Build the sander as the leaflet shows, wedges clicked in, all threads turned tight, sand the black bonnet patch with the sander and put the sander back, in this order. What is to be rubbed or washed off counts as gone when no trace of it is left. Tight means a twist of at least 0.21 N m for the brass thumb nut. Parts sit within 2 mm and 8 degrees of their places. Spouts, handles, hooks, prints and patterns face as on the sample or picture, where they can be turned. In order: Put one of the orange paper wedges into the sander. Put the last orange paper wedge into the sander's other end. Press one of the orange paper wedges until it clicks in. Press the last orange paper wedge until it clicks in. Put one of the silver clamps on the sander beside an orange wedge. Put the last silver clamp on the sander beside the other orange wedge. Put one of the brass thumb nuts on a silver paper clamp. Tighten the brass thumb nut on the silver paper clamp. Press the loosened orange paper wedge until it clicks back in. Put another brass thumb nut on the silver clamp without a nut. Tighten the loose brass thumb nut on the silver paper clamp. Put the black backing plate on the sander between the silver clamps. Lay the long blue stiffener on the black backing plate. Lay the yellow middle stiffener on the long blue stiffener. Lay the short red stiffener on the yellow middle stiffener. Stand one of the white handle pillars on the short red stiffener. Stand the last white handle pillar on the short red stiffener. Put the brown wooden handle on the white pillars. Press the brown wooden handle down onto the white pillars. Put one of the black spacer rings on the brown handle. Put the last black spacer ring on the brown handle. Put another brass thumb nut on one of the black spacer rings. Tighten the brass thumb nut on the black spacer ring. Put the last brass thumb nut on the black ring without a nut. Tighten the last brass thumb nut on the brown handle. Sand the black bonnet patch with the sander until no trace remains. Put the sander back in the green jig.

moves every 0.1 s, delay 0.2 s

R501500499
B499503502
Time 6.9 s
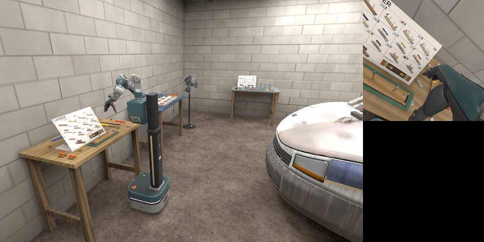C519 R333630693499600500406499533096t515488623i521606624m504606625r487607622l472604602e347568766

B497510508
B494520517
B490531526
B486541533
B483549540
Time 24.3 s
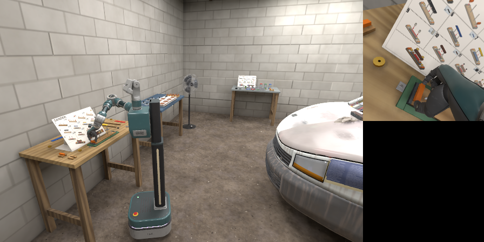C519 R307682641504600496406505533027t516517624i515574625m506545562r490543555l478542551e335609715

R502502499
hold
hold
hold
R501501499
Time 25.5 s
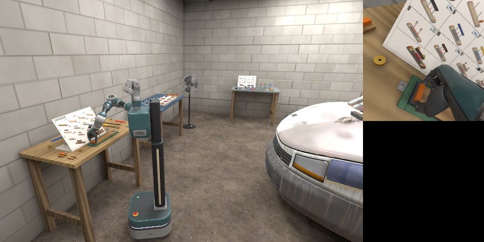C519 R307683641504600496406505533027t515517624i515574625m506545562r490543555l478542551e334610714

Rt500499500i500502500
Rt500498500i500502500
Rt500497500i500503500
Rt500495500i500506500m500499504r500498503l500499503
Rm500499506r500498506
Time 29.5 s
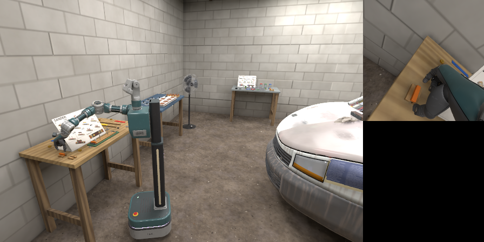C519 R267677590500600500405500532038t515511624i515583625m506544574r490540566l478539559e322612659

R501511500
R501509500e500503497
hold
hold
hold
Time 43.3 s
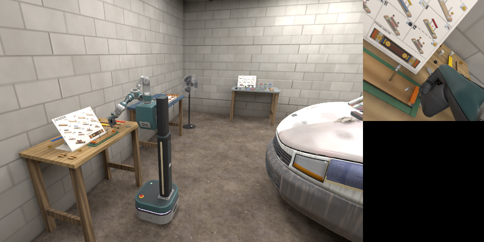C519 R329675706501600498405501531000t523546583i517552626m506543578r490540571l478539562e377605776

R503503499502508507500
R503504498503511510500
R504505498504512512500
R504505498504512512500
R503506499503511511500
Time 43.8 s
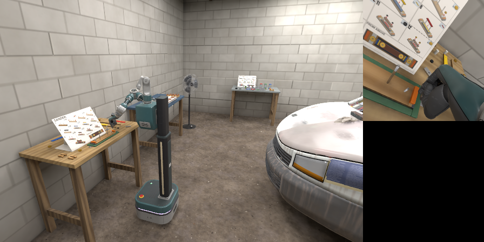C519 R329676707492600501409492540000t521544580i517548624m506544574r490540567l478539560e374606774

R502506499502508508500
R502509499501504504500
R501510499501502502500e495505495
R501511499e496504496
R501510498
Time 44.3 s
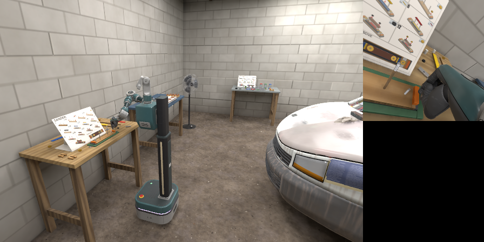C519 R330679707477597507419477553000t521544580i517548624m506544574r490540567l478539560e368610767

R501511498i499503501
R500514499
R500515499
R500516499
hold
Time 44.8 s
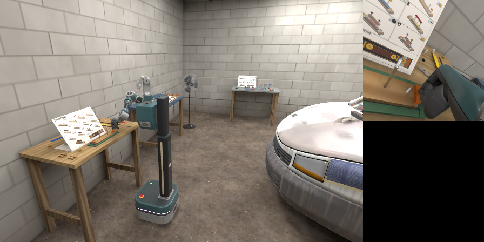C519 R330681707474596508420474554000t521544580i517548624m506544574r490540567l478539560e366612766

hold
R500505499
R500494499
R499478500e507483505
R500461499i500498500e510473505
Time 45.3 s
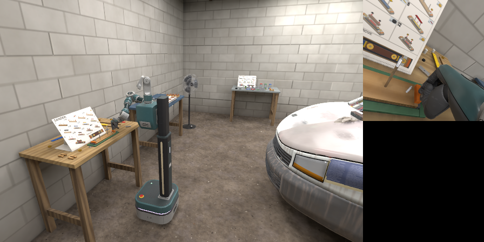C519 R330681706475597508420475554000t521544580i517549625m506544574r490540567l478539560e366612766

R501449494500499500500e512466505
R499447488500497500500
R492458473500494501500
R487474457500490502500
R483489446501488502500e480494464
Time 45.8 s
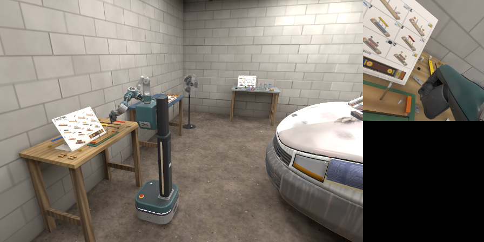C519 R329661704476597507418476552000t521544580i517547624m506544574r490540567l478539560e371600767

R483496443501487502500e480497462
R483499444500487503500e482500462
R484500444499487503500e484503464
R483500444499487503500e485505464
R483500443500487503500
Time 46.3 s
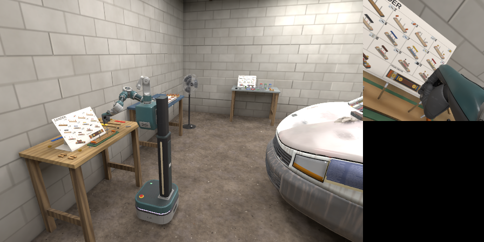C519 R320656678471596502410472534000t521544580i517546624m506544574r490540567l478539560e362596750

R483500444500486503500e485522468
R484502446500487503500e484537472
R485511454499489503500e485549477
R488520463499491503500e488552481
R493528477499494502500e493552490
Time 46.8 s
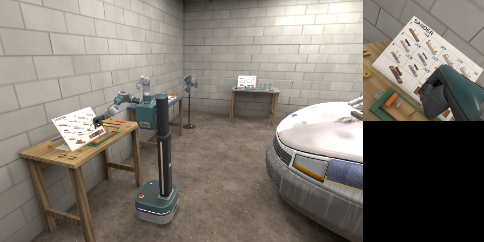C519 R311657650468595496406469513000t521544580i517546624m506544574r490540567l478539560e355604733

R497532489
R500534497
R500530500e503554501
R501529500e506562504
R501526501e506544502
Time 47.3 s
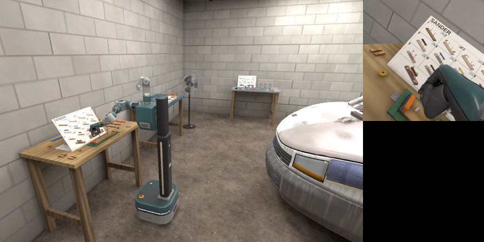C519 R308671641466594493406467507000t521544580i517546624m506544574r490540567l478539560e351625726

R501519500e504521501
R501515500e504518501
R501511500e504516501
R501510500e504515501
R501512500i500502501e505517501
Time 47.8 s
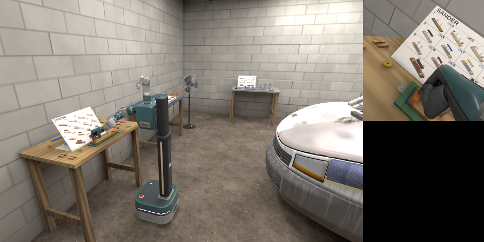C519 R308681641466594493406467507000t521544580i517546624m506544574r490540567l478539560e354644727

R500514501e505517501
R499515501e504513501
hold
hold
R499507500
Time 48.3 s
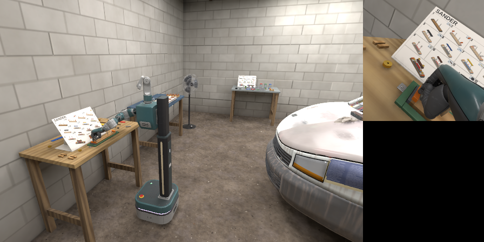C519 R309682641464593492407465507000t521544580i517548624m506544574r490540567l478539560e355650727

R499498500501500497500
R498490500501500495500i499501500
R499482500502500493500e496487497
R500480499503500488500e493475494
R500482498504501485500i500499500e492468491
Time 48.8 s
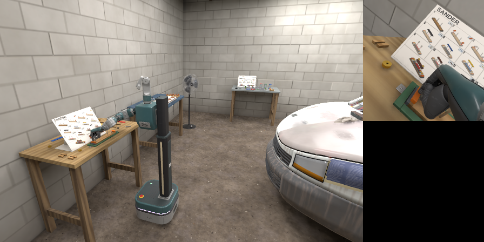C519 R308680642469595493405469507000t521544580i517548625m506544574r490540567l478539560e355649727

R499486499504501483500e493467491
R499488499503501484500i500499500e495471492
R499490499502500487500e497478494
R500493499502500491500e498483494
Re499490497
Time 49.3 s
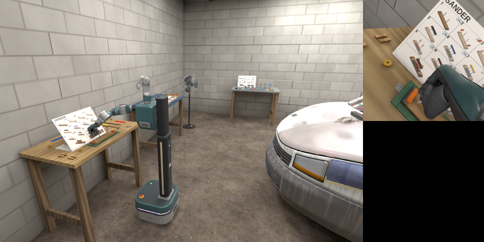C519 R308673641494600499400494507000t521544580i517548625m506544574r490540567l478539560e352636723

R501498500
hold
hold
R501500500
hold
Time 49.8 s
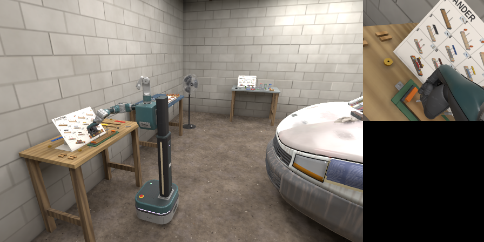C519 R308671641499600501400499507000t521544580i517548625m506544574r490540567l478539560e351631721

hold
R502501501
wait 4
B498497504
B495490512
B491480523
B487471532
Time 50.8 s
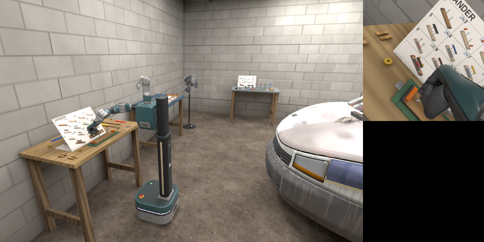C519 R308672642499600501400499507000t521544580i517548625m506544574r490540567l478539560e351631721

B484463541
B481456548
B479449556
B477443562
B475439568
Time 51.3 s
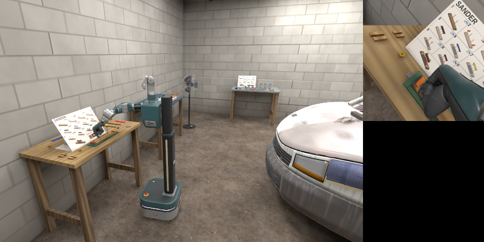C519 R324671639499600501400499495000t521544580i517548625m506544574r490540567l478539560e357631724

B474435572
B473432575
B473430577
B472429578
B472429578
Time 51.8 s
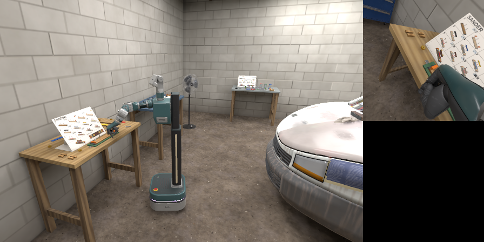C519 R355671640499600500404499472000t521544580i517548625m506544574r490540567l478539560e368631730

B472430576
B474433574
B475437570
B477442565
B478447558
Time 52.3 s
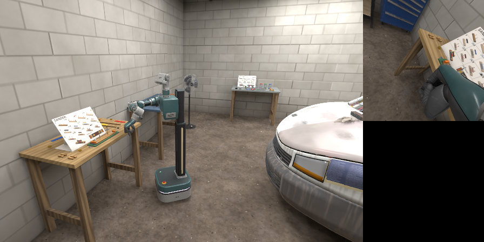C519 R389671650499600500415499447000t521544580i517548625m506544574r490540567l478539560e378631740

B480454552
B483461544
B486468536
B490476527
R501500499 B493485518
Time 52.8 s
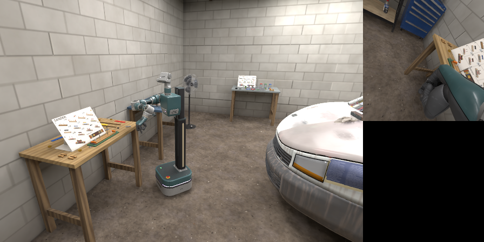C519 R412671663499600500427499432000t521544580i517548625m506544574r490540567l478539560e383631748

B497493508
hold
hold
hold
hold
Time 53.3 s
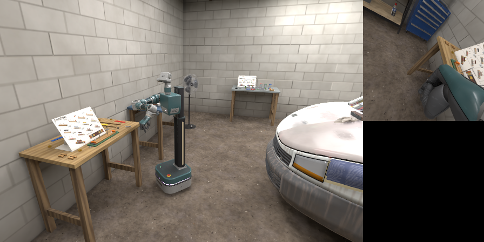C519 R418671667499600500431499428000t521544580i517548625m506544574r490540567l478539560e384631751

hold
Rt500500502i500502501
Rt499500513i498515503
Rt497485535i497535504
Rt495458541i498546501
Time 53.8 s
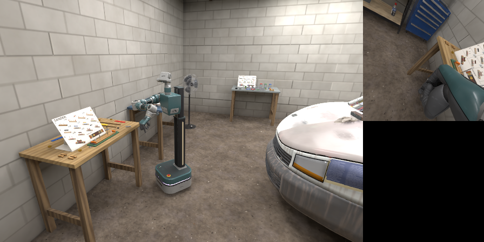C519 R418671667499600500431499428000t521544581i517548625m506544574r490540567l478539560e384631751

Rt495447526i500542496l501500500
Rt498464508i501526495
Rt499482499
Rt500492498i500506498
hold
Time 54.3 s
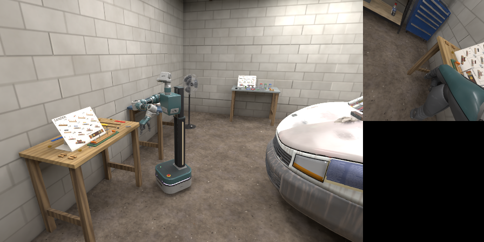C519 R418671667499600500431499428061t516496625i515600626m506544574r490540567l478539560e384631751

Rt500502500i500499500
R497499506500501500500t500509501i500495501e495495504
R490498514500502500500t499514502i499490501e488487510
R481498526500504500500t499513501i499491500e478488521
R473499536500506500500t500503500e474495527
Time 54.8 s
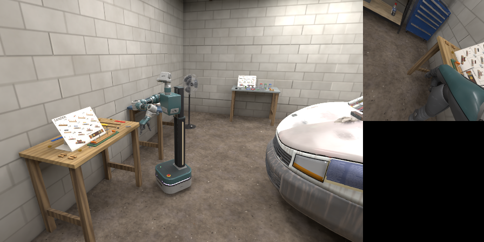C519 R418671667499600500431499428064t516492624i515599626m506544574r490540566l478539560e384631751

R469501543500508500500t500501499i500498498e470502535
R467502545500509500500t500503500i500504500e470503539
R467500545500508500500t501517500i501491501m500500498r500501498l501501498e472500541
R466501545501508500500t500503500i500499500m500500499r500500499l501500500
R466501545501508500500t501509500i501489500m500500498r500500498l500500499
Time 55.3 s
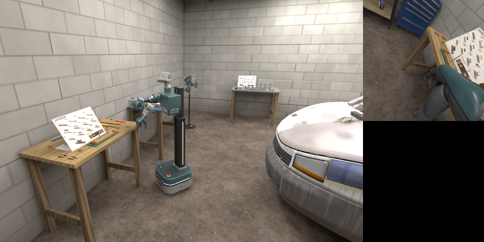C519 R404671684499600499423499436049t515503624i515591626m506544574r490540566l478539560e371628765

R467501545501509500500t500492500i500503499m500500501r500500501l500500501
R467500545500508500500
R467500545500508500500e485501550
R467501544501508500500e487497551
R467501544501508500500
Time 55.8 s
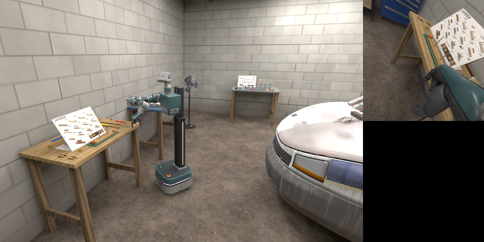C519 R387672707500600499415499447043t516507625i515587626m506544574r490540566l479539559e360629788

R467501544501508500500
R467499544500509500500
R468501544501509500500
R468501544501508500500e504499555
R469505542501507500500e507497553
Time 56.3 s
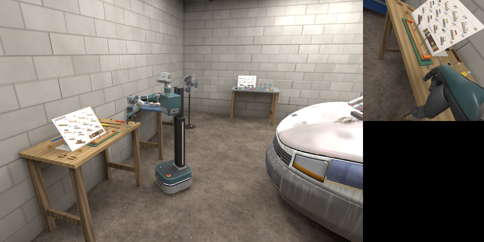C519 R370672730500600499408500460047t516504625i515588626m506544574r490540566l479539560e355630814

R472510538500507501500
R480517527500506501500
R490519514500504500500
R498516504
R501507500500501500500
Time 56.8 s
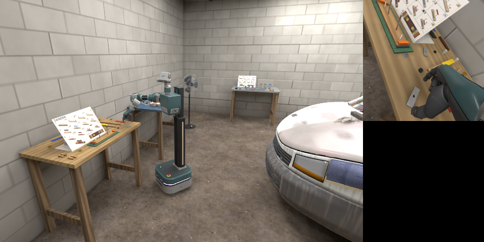C519 R355676750500600500404500472047t516504625i515588626m506544574r490540566l479539560e359630838

hold
hold
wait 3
R501499498
hold
hold
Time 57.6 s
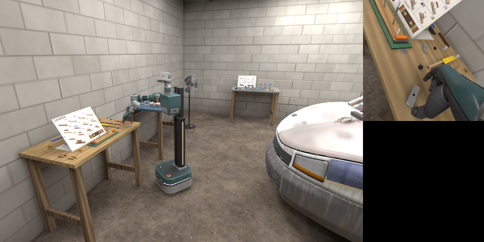C519 R354680751500600500404500473047t516504625i515588626m506544574r490540566l479539560e359632839

hold
R503507500
R504515500500501501500
R505518500
R504515500
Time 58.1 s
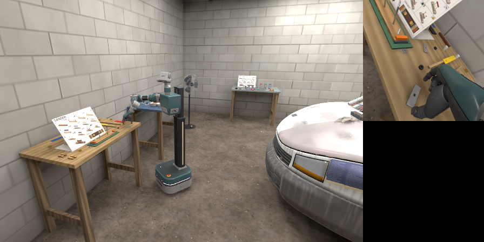C519 R354682750500600500404500474047t516504625i515588626m506544574r490540566l479539560e359633838

R502512500
R501510500
R501506500
hold
hold
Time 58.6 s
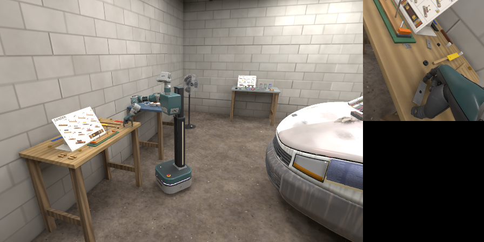C519 R355689750499600499403499474047t516504625i515588626m506544574r490540566l479539560e360636838

Rt499503500i500496500
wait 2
Rt500503500i500496500
Rt500503500i500496500
Rt500503500i500495500
Rt500503500
Rt500503500i500495500
Rt500503500
Rt500503500i500495500
Rt501503500i501495500
Rt500503500i501495500
Rt500504500i501495500
Ri500495500
Rt500499500
Rt501503500i501496500
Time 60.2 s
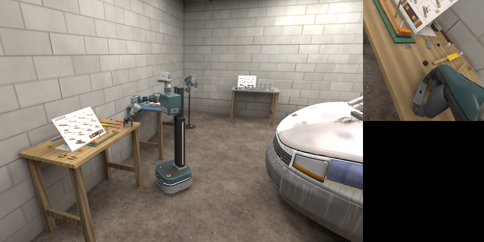C519 R355689750499600499403499474037t515510625i514581625m506544574r490540566l479539560e360637838

Rt501508500i501492500m500500498r500500497l500500498
Rt501512499i502488499m500500497l501500497
R502502500i501488499m500500497r500500497
Rt500512499i501487499m500500497r500500497l501501497
Rm500500497r500500497
Rm500500497r500500497l500500498
Rm500500497r500500497l500500498
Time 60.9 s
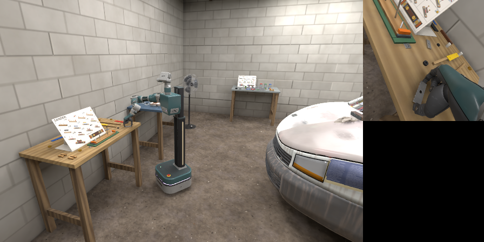C519 R355689750499600499403499474035t515512624i515580625m506544570r490540562l479540556e360637838

R502500500501501499500
R502491500m500500497r500501497l500501498
R501479499501503500500e497488498
R497463494500506500500m500500497l500501498e496482488
R493456485500509500500e493481479
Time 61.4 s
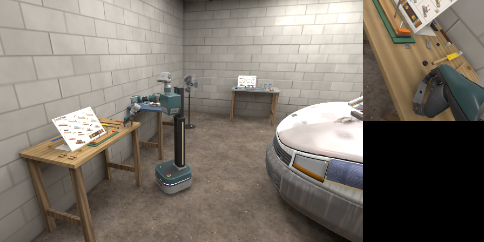C519 R355687750500600500403500475035t515512625i515580626m506544565r490541558l478540552e359636838

R486461472500510500500m500501498r500501499l500501499e492484465
R480472461501511500500e492487454
R476478454500511500500
R476480453500511500500r499502499
R476481454500511501500
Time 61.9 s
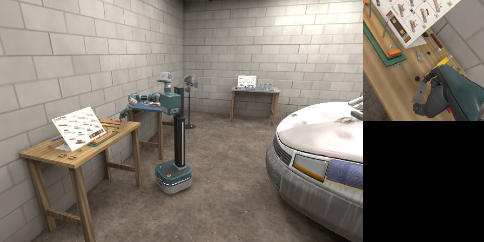C519 R348669738500600500400500491035t515512625i515580626m506545562r490542556l478542551e356628824

R476481453500511501500
R475481453500511501500e508488448
R475482453499511501500e512485445
R475487453499511501500
R477496456499511501500
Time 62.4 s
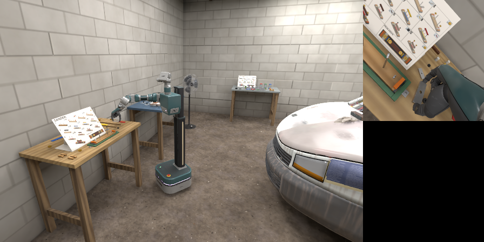C519 R335660715501600501401500511035t515512625i515580626m506545562r489543556l478542551e357623798

R484516469500511501500
R492534484500510501500
R497538496500507501500
R500528500499504501500
R501514501
